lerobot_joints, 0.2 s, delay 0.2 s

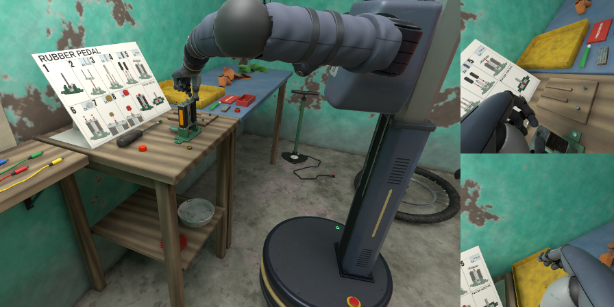R joints 28 53 -1 139 36 -90 103, 511 -287 1089, 65 50 -57, 64 -76 7, 96, tips 15 -12 123, 21 106 124, 4 106 125, -13 107 122, -28 104 102. L joints 98 37 -104 101 79 -40 23, 566 43 921, 5 -6 -100, -66 75 -8, 8, tips 19 -30 106, 18 -62 108, 7 -44 67, -10 -42 59, -22 -40 53. Torso joints 630. Base. Camera 271 870 1190, 16 -86 -48, -98 -20 3
{"right_j1.pos": 27.6, "right_j2.pos": 52.8, "right_j3.pos": -0.6, "right_j4.pos": 139.4, "right_j5.pos": 35.6, "right_j6.pos": -89.8, "right_j7.pos": 103.2, "right_grip.pos": 100, "right_thumb_x.pos": 14.9, "right_thumb_y.pos": -12.0, "right_thumb_z.pos": 123.1, "right_index_x.pos": 21.1, "right_index_y.pos": 105.7, "right_index_z.pos": 124.2, "right_middle_x.pos": 3.9, "right_middle_y.pos": 106.3, "right_middle_z.pos": 125.3, "right_ring_x.pos": -12.5, "right_ring_y.pos": 106.7, "right_ring_z.pos": 121.6, "right_little_x.pos": -28.2, "right_little_y.pos": 104.4, "right_little_z.pos": 102.2, "left_j1.pos": 97.7, "left_j2.pos": 36.7, "left_j3.pos": -104.2, "left_j4.pos": 101.3, "left_j5.pos": 79.0, "left_j6.pos": -39.8, "left_j7.pos": 22.9, "left_grip.pos": 8, "left_thumb_x.pos": 18.9, "left_thumb_y.pos": -30.3, "left_thumb_z.pos": 106.4, "left_index_x.pos": 18.5, "left_index_y.pos": -61.7, "left_index_z.pos": 107.6, "left_middle_x.pos": 6.5, "left_middle_y.pos": -44.1, "left_middle_z.pos": 67.0, "left_ring_x.pos": -10.4, "left_ring_y.pos": -42.0, "left_ring_z.pos": 58.9, "left_little_x.pos": -21.8, "left_little_y.pos": -40.5, "left_little_z.pos": 52.8, "t1.pos": 630.3, "forward.pos": 0.0, "left.pos": 0.0, "turn_left.pos": 0.0}

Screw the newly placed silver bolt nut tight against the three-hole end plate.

{"right_j1.pos": 26.8, "right_j2.pos": 52.8, "right_j3.pos": -0.3, "right_j4.pos": 139.4, "right_j5.pos": 35.4, "right_j6.pos": -89.3, "right_j7.pos": 103.1, "right_grip.pos": 100, "right_thumb_x.pos": 14.9, "right_thumb_y.pos": -12.0, "right_thumb_z.pos": 123.1, "right_index_x.pos": 21.1, "right_index_y.pos": 105.6, "right_index_z.pos": 124.2, "right_middle_x.pos": 3.9, "right_middle_y.pos": 106.3, "right_middle_z.pos": 125.3, "right_ring_x.pos": -12.6, "right_ring_y.pos": 106.7, "right_ring_z.pos": 121.6, "right_little_x.pos": -28.2, "right_little_y.pos": 104.3, "right_little_z.pos": 102.2, "left_j1.pos": 91.8, "left_j2.pos": 32.0, "left_j3.pos": -96.4, "left_j4.pos": 108.3, "left_j5.pos": 50.0, "left_j6.pos": -67.7, "left_j7.pos": 72.4, "left_grip.pos": 6, "left_thumb_x.pos": 17.4, "left_thumb_y.pos": -32.0, "left_thumb_z.pos": 106.4, "left_index_x.pos": 18.4, "left_index_y.pos": -61.9, "left_index_z.pos": 107.6, "left_middle_x.pos": 6.5, "left_middle_y.pos": -43.4, "left_middle_z.pos": 74.0, "left_ring_x.pos": -10.4, "left_ring_y.pos": -41.9, "left_ring_z.pos": 63.5, "left_little_x.pos": -21.4, "left_little_y.pos": -39.7, "left_little_z.pos": 58.3, "t1.pos": 632.4, "forward.pos": 0.2, "left.pos": 0.0, "turn_left.pos": 0.0}
